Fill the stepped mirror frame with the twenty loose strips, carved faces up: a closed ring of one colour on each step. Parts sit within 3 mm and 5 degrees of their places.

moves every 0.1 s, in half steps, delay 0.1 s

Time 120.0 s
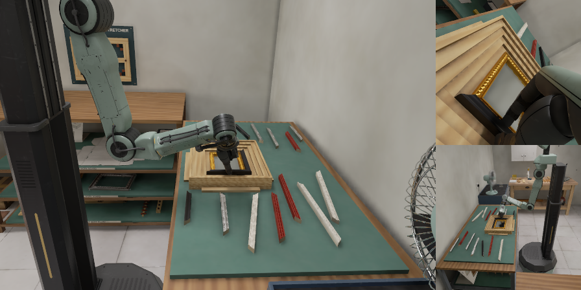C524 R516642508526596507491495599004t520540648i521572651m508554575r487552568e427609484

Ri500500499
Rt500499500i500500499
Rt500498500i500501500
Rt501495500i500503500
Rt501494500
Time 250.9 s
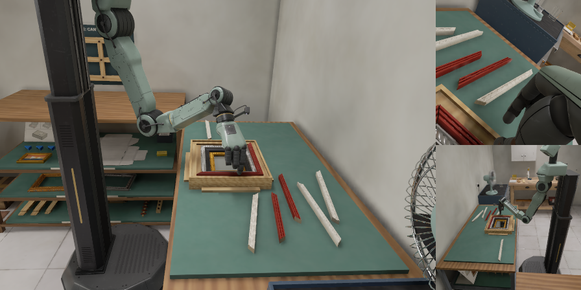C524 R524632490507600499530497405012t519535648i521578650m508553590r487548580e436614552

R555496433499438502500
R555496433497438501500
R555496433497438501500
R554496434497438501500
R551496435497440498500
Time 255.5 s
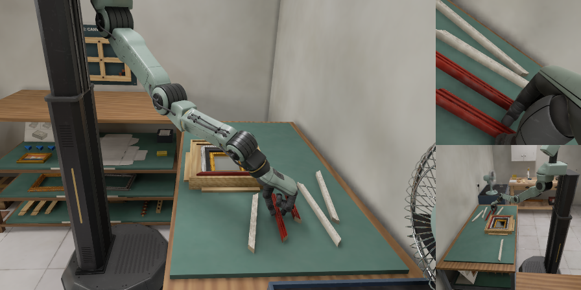C524 R554647450504600500600496494003t519540648i521571650m508552579r487550570e462575506

R499454502e499462502
R499444502t503517494m500501498r500501498e498462503
R500450500e499458502
R500456500e500458500
R500458500e500458500
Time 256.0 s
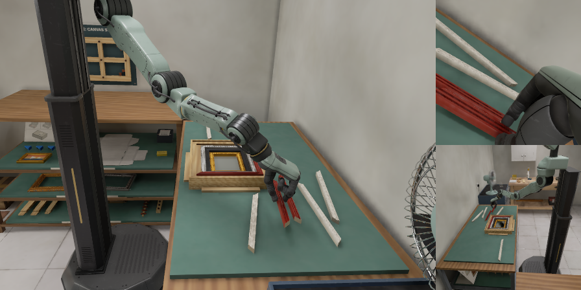C524 R554634450504600500600496494003t519540648i521571650m508553576r487551568e461565507

R500460500e500458500
R500460500e501458498
R500458500e500460500
R500460500e500460500
R499462502e500460500
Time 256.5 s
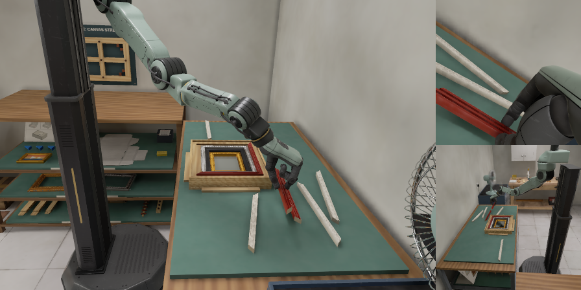C524 R554622450504600500600496494003t519540648i521571650m508553576r487551568e461553507

R499460502e500458500
R500464500e501454498
R500474500e504456498
R500488500
hold
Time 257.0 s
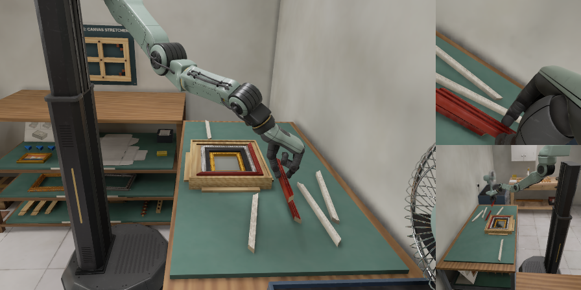C524 R554613450504600500600496494003t519540648i521571650m508553576r487551568e462541506

hold
hold
hold
R497500510500502500500
R493500519500506500500
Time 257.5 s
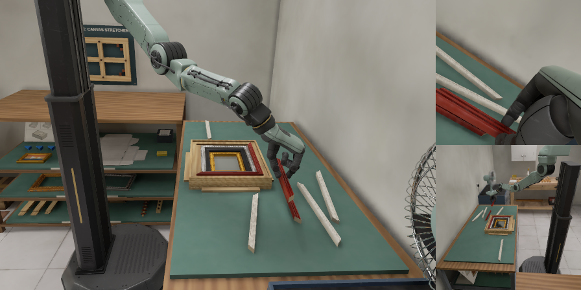C524 R554613450504600500600496494003t519540648i521571650m508553576r487551568e462541506

R490502532500510500500
R487504541500514500500
R484506546500516500500
R483506548500518500500
R478508559500522500500
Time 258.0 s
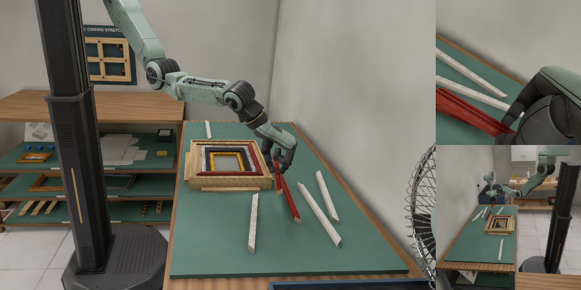C524 R550615462504600499598496480003t519540648i521571650m508553576r487551567e453559520

R475510569500526500500
R474510578500526500500
R470512592501532503500
R465516605501538503500
R461516614500540500500
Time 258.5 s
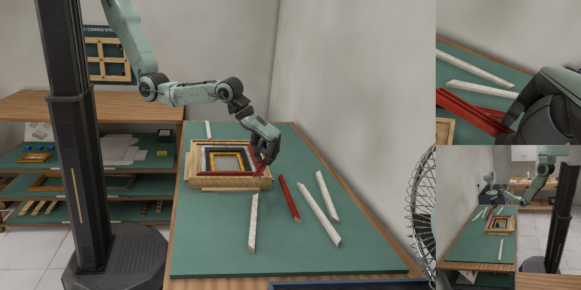C524 R543617482504600498589496455003t519540648i521571650m508553576r487551567e443572537

R459516618500542500500
R459516618502542501500
R461518619501542503500
R461520619501542503500
R461518619502542501500
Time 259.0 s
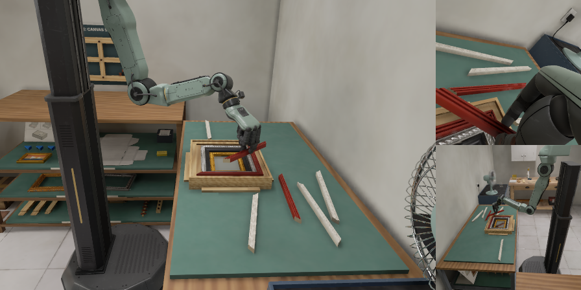C524 R532622514503600497564495424003t519540648i521571650m508553576r487551567e427582558

R461518619502542501500t504517495m500501500r500501500
R461518619501542503500
R461518619501544503500
R460518621502544504500
R462518617502540504500
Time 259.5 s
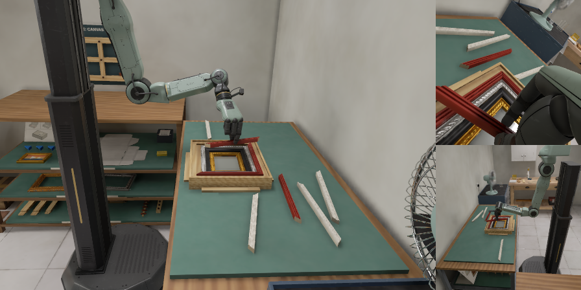C524 R520626546503600495528495404004t520540648i521571650m508554576r487552567e421584567

R463518611502538504500
R471518590502532504500
R481520563502522504500
R491520534502512504500
R497516512
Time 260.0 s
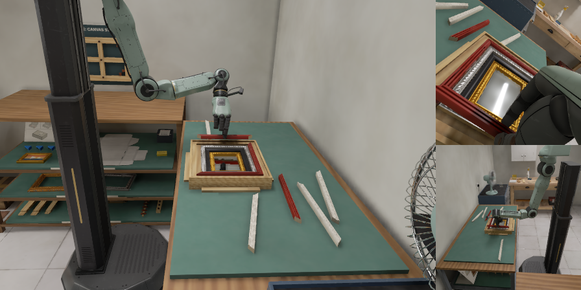C524 R512631570502600495499495400004t520540648i521571650m508554576r487552567e426582574

R501508503
hold
R499500502502500501500
hold
R500502500502498501500
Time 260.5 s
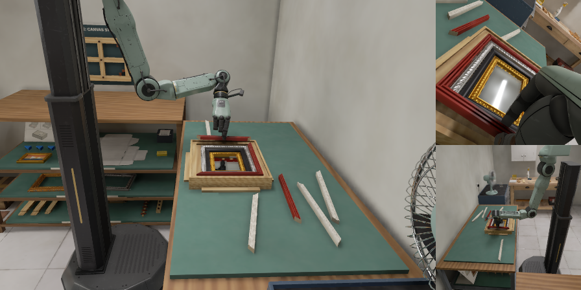C524 R512632570500600496498496400004t520540648i521571650m508554576r487552567e427582575

R503508499509492501500
R503516499516488500500
R499518497516490500500
R499518497509496501500
R500516496
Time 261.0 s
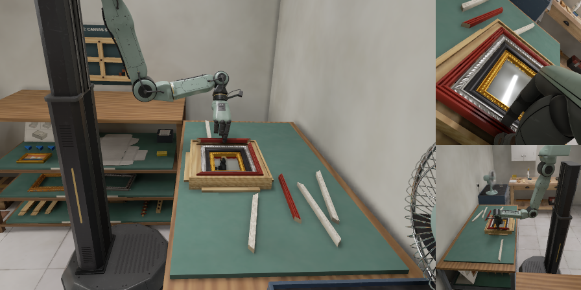C524 R512636571499600506505506400004t520540648i521571650m508554576r487552567e425583573

R501512494
R500508496
R499504497
R499504495
R500504493
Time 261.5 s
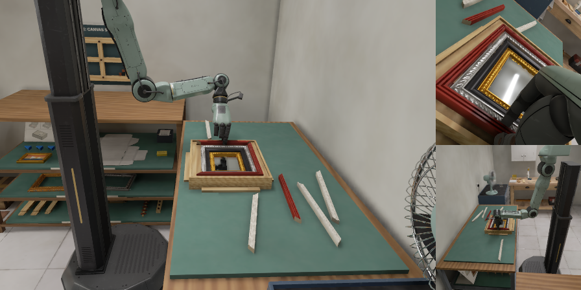C524 R512638569499600506505506400004t520540648i521571650m508554576r487552567e424583572

R500504496496500500500
R499504497491500499500
R497504501488500500500t502517495
R498502503487500499500
R500500504491500499500
